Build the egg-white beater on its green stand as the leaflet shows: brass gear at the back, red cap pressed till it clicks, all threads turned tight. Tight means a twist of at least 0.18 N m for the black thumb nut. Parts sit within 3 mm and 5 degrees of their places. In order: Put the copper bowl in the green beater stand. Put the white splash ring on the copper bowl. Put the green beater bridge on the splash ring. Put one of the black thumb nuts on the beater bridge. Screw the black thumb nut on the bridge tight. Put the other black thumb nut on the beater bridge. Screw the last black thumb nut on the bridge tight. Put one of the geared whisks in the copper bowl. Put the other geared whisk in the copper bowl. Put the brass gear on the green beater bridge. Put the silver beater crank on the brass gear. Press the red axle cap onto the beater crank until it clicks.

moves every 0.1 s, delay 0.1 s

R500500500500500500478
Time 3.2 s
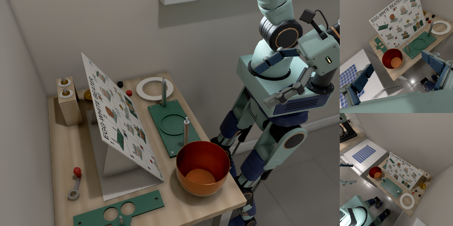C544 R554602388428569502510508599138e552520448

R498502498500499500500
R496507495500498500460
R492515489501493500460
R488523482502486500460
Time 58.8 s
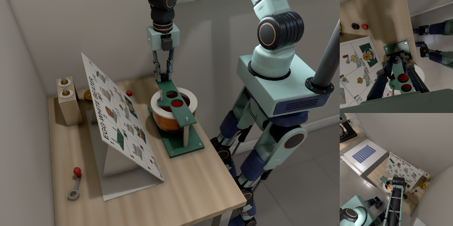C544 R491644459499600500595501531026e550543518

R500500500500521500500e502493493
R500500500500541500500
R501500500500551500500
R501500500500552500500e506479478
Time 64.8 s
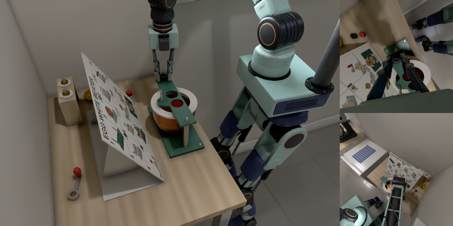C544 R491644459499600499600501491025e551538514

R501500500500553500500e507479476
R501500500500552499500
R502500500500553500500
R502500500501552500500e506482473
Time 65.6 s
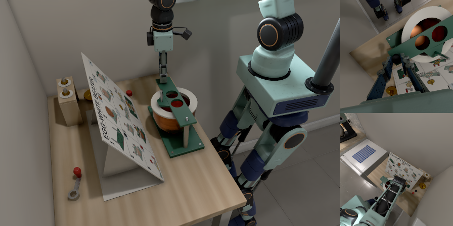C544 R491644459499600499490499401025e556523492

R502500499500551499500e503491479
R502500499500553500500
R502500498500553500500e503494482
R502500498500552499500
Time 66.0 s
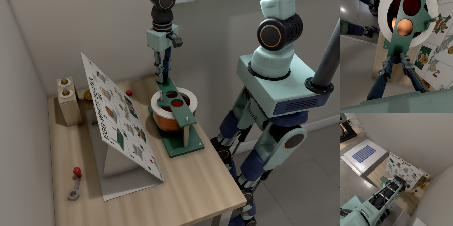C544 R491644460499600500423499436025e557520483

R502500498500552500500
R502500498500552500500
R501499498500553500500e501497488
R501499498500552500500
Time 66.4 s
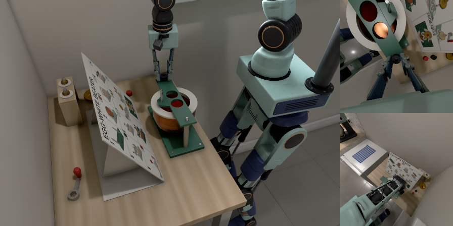C544 R491644460499600500400499509025e558518477

R501499498499541500500
R501499498499520500500
hold
hold
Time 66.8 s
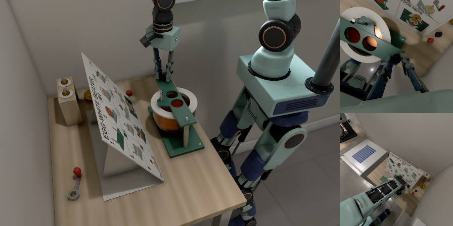C544 R491644460499600500411499545025e558518474

R500499498500499500510
R500499498500499500506
hold
hold
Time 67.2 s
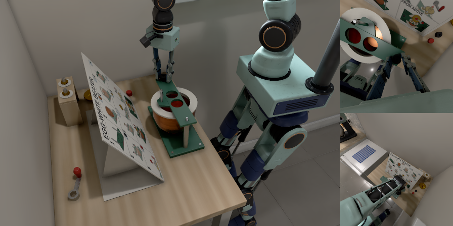C544 R491644459499600500411499545031e558518474

R500501500500496500500
R500501500500478500500
R501500500500459499500e498502511
R501500500500449499500
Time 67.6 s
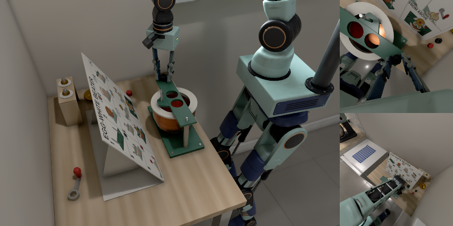C544 R491644459500600500401500515031e558518476

R500500500500448500500
R500500500500448500500e499504514
R500500500500448500500
R499500501500448500500
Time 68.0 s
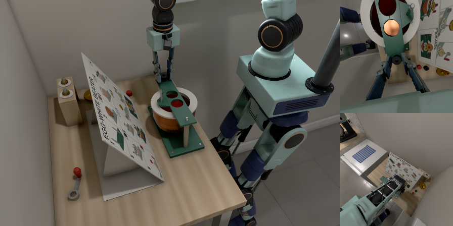C544 R491644459499600500419500441031e557519482

R500500500500447500500e497507520
R500501500500448500500
R500501500500449499500
R500500500500447499500e495512525
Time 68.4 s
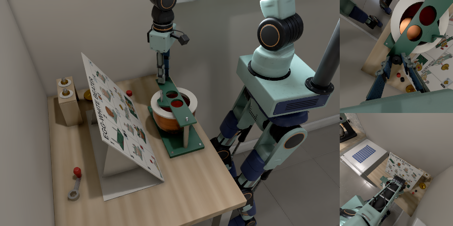C544 R491644459500600500485500401032e556523490

R500500500500448500500
R500500501500447500500e496515527
R500500500500447500500
R499500500500448500500
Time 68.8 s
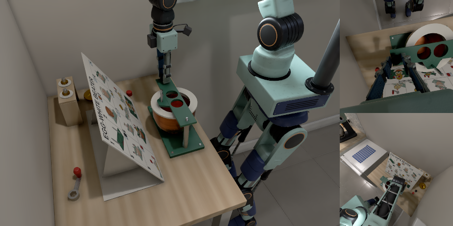C544 R491644459499600500560500420031e554529502

R500500499500448500500e492520527
R500500499500447499500
R500501500500448499500
R500501500500448500500
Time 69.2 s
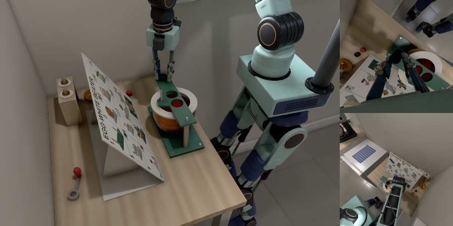C544 R491644459500600500599500486031e551538513

R500500500500452500500e494522521
R500500500500470500500
hold
hold
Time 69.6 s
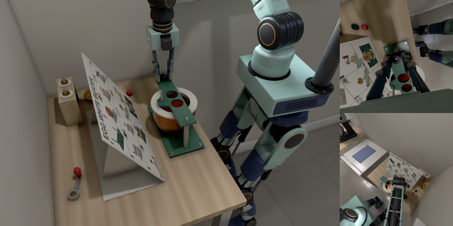C544 R491644459500600500595500532032e549544519

R500500500500500500468
R500500500
hold
hold
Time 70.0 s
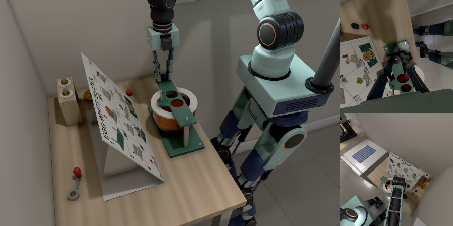C544 R491644459500600500595500532026e549544519

R500500500500504500500
R500500500500522500500
R501500500500541500500e506482484
R501500500500551500500
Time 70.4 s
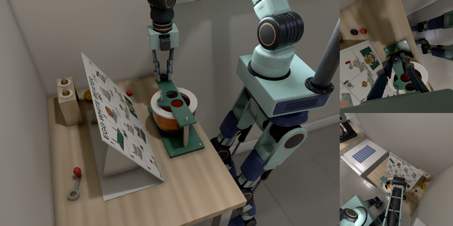C544 R491644459500600500600500501025e551540515

R501500500500553500500
R501500500500553500500e507479475
R501500500500553500500
R501500499500552500500e505482474
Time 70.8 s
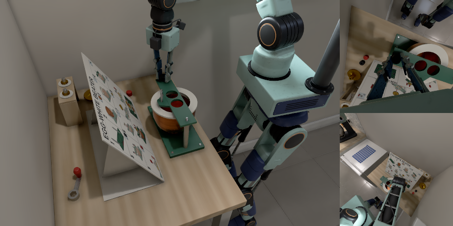C544 R491644459499600499571500430025e554530504

R501500499501553500500
R502500499500552500500
R502500499500553500500e505487476
R502500499500552499500
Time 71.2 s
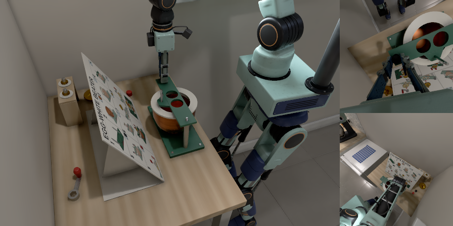C544 R491644459499600500500500400025e556524493

R502500499500551499500
R502500499500552500500
R502500499500552500500e503494481
R502500499500553500500
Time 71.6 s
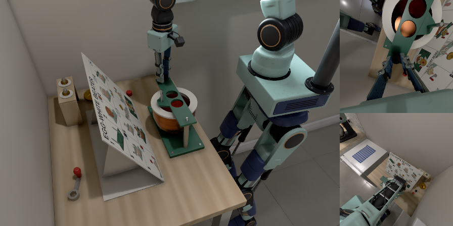C544 R491644460499600500430499429025e557520484

R501499498500552500500
R501499498500552500500e501496486
R501499498500553500500
R501499498499552500500
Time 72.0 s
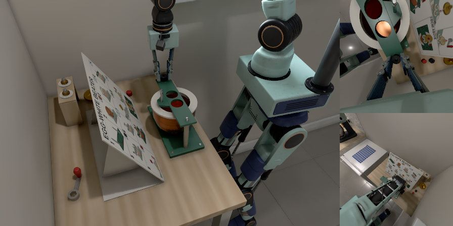C544 R491644460499600500400499499025e558518477

R501499498500549500500
R501499498500530500500
hold
hold
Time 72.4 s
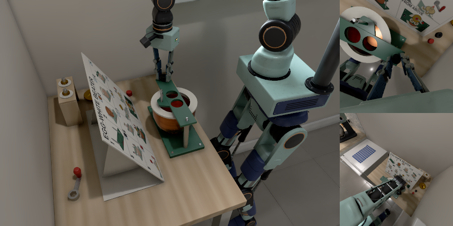C544 R491644460499600500411499545025e558518474

hold
R501499498500500500510
R501499498500500500506
hold
hold
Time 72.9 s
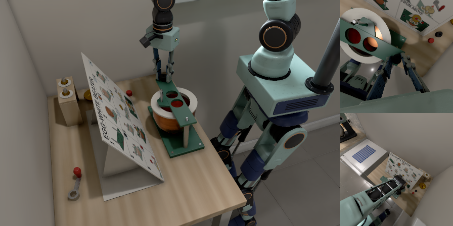C544 R491644459499600500411499545032e558517474

R500500501500487500500
R500500500500467500500e499503511
R500500500500452500500
R500501501500449500500
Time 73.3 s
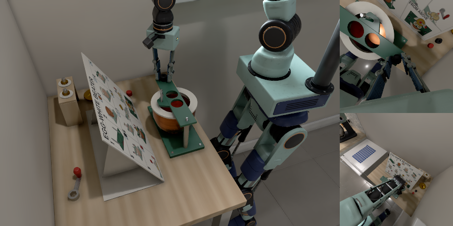C544 R491644459499600500401499515032e558518477

R500501500500447499500
R500500500500448499500e497505516
R499500500500448500500
R500500500500448500500
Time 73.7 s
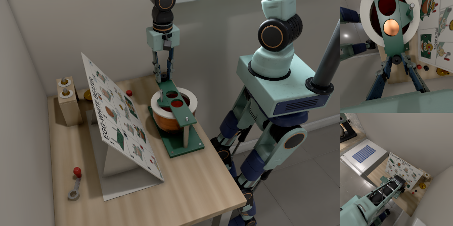C544 R491644459500600500420500440032e557520483

R500500499500448500500e497507521
R500500500500448500500
R500500501500448499500
R500500500500448499500e495512525
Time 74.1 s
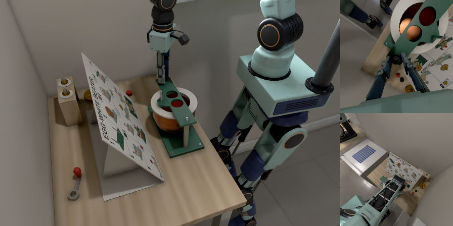C544 R491644459499600500485500401032e556523492

R500501500500448500500
R500501501500448500500e495515527
R500500500500449500500
R500500500500448499500
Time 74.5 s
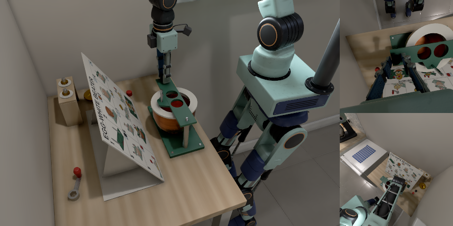C544 R491644459499600500560500420032e554529503

R500500500500448499500e493521526
R499500499500448500500
R500500500500448500500e493523525
R501500500500449500500
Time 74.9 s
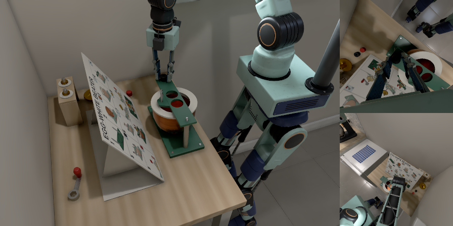C544 R491644459500600500599500486032e551539514

R500501500500460500500
R500501500500480500500
hold
hold
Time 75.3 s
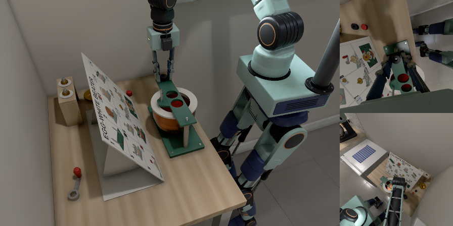C544 R491644459500600499595501532032e550543518

R500500500500501500468
hold
hold
hold
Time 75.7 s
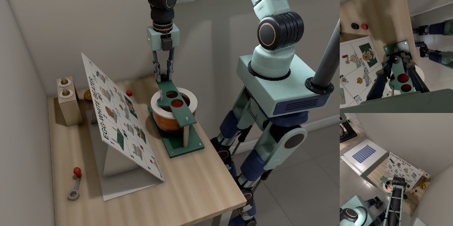C544 R491644459500600499595501531026e550543518

hold
hold
R500500500500511500500
R500500500500532500500e504487488
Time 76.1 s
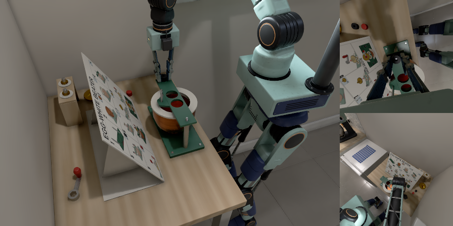C544 R491644459500600499597501525025e550542517

R500500500500547500500
R501500500500552500500e507478478
R501500500501552500500
R501500500501552500500
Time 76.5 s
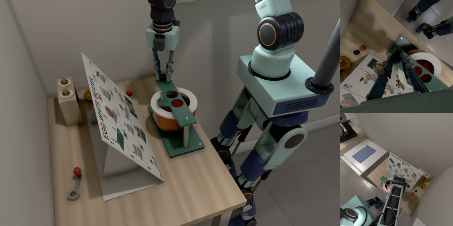C544 R491644459499600499588500453025e553533508

R501500500500552500500e506482475
R502500500500552500500
R502500500500552500500
R502500499500552499500e504486475
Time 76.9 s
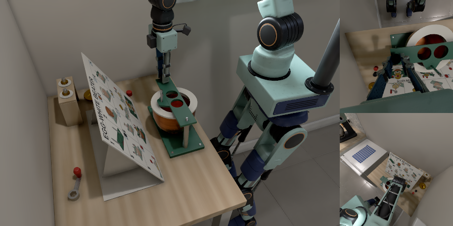C544 R491644459499600499530500405025e555526497

R502499499500553499500
R502499499500552500500e504490477
R502499499500552500500
R502499499500552499500
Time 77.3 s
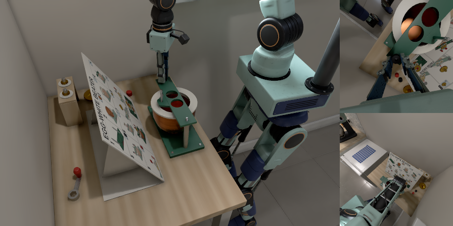C544 R491644460499600500454499411025e557521487

R502499498500553499500
R502499498500552500500e502495484
R502499498500551500500
R502499498500552500500
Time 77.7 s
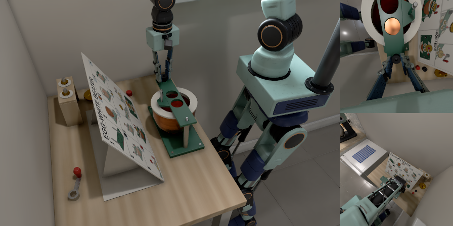C544 R491644460499600500404499470025e557519480

R501499498500552500500
R501499498500553500500e501498490
R501499498500541500500
R501499498500519500500
